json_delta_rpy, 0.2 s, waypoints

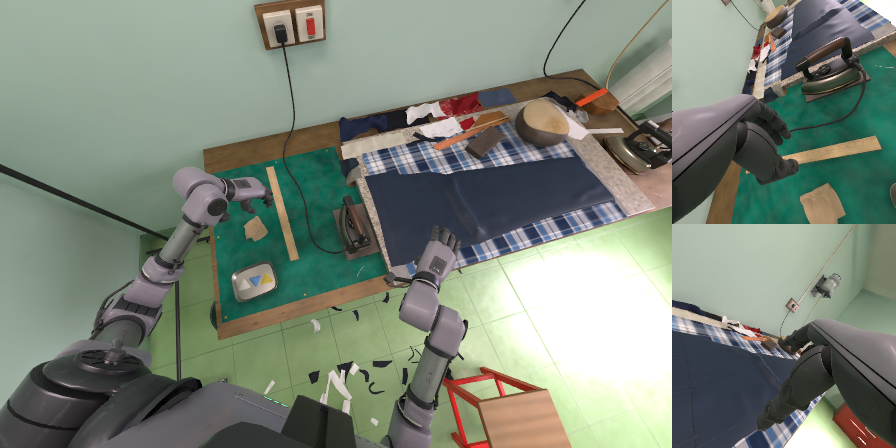R 466 -183 245, 53 -12 -84, 81 -22 55, 96, tips 15 -12 123, 26 105 124, 5 106 125, -16 106 122, -40 102 103. L 434 350 224, -5 3 -100, -82 57 6, 31, tips 15 -23 124, 23 -70 125, 5 -69 125, -13 -70 122, -32 -68 110. Base. Camera 213 18 883, 34 11 -93, 32 -95 0

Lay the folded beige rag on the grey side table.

{"right": {"position": {"x": -0.1, "y": 0.0, "z": -0.1}}, "left": {"position": {"x": 3.0, "y": 22.4, "z": -41.2}, "rotation": {"roll": 0.0, "pitch": 0.0, "yaw": -0.7}, "grip": 0.35, "thumb": {"thumb_x": 0.0, "thumb_y": 1.3, "thumb_z": -0.1}, "index": {"index_x": 0.1, "index_y": -1.1, "index_z": 0.1}, "middle": {"middle_x": 0.0, "middle_y": -2.3, "middle_z": -0.1}, "ring": {"ring_x": -0.5, "ring_y": -0.8, "ring_z": 0.0}, "little": {"little_x": -0.7, "little_y": -4.5, "little_z": -0.6}}, "base": {"forward": 0.0, "left": -0.1, "turn_left": 0.0}}
